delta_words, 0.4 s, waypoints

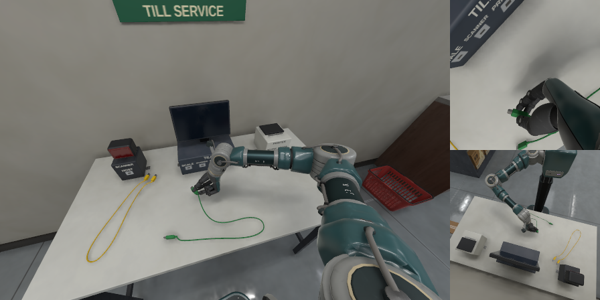R -121 558 356, -80 53 -30, 46 85 27, 5, tips 15 37 125, 25 55 126, 6 58 125, -10 43 56, -22 42 50. Base. Camera 647, 0 68 74, 100 0 0

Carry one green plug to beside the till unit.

R right 21 down 6 away 37 tipnear 11 cw 17 tipleft 15 close 5t503516495i498491497m500494498r500500500l500500500 B500500500
